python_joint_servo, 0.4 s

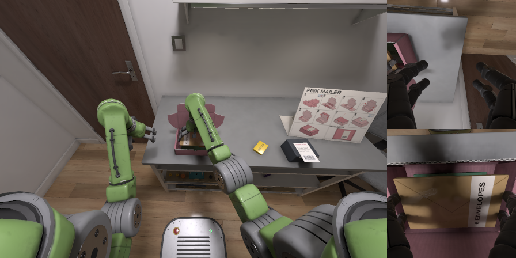R joints -22 9 73 27 54 -141 -11, 541 -9 74, -1 0 -100, 3 100 0, 126, tips 18 -88 137, 18 89 137, -18 89 137, -18 -88 137. L joints 9 -34 93 72 62 -146 -38, 486 247 160, 34 0 -94, 0 100 0, 82, tips 18 49 146, 18 -49 147, -18 -49 147, -18 48 147. Torso joints 630. Base. Head 0 50. Camera 111 1 672, 64 0 -77, 0 -100 0
right.servo_j([-0.389, 0.155, 1.276, 0.470, 0.950, -2.455, -0.199])
right.gripper.move(0.126)
right.move_thumb(0.018, -0.088, 0.137)
right.move_index(0.018, 0.089, 0.137)
right.move_middle(-0.018, 0.089, 0.137)
right.move_ring(-0.018, -0.088, 0.137)
left.servo_j([0.152, -0.590, 1.629, 1.259, 1.079, -2.551, -0.670])
left.gripper.move(0.082)
left.move_thumb(0.018, 0.049, 0.146)
left.move_index(0.018, -0.049, 0.147)
left.move_middle(-0.018, -0.049, 0.147)
left.move_ring(-0.018, 0.048, 0.147)
torso.move(0.630)
base.move(0.000, 0.000, 0.000)
head.move(-0.001, 0.872)

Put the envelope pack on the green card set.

right.servo_j([-0.386, 0.129, 1.166, 0.546, 0.863, -2.331, -0.291])
right.move_thumb(0.018, -0.076, 0.143)
right.move_index(0.018, 0.070, 0.145)
right.move_middle(-0.018, 0.063, 0.147)
right.move_ring(-0.018, -0.063, 0.147)
left.gripper.move(0.083)
left.move_thumb(0.018, 0.049, 0.147)
left.move_ring(-0.018, 0.050, 0.147)
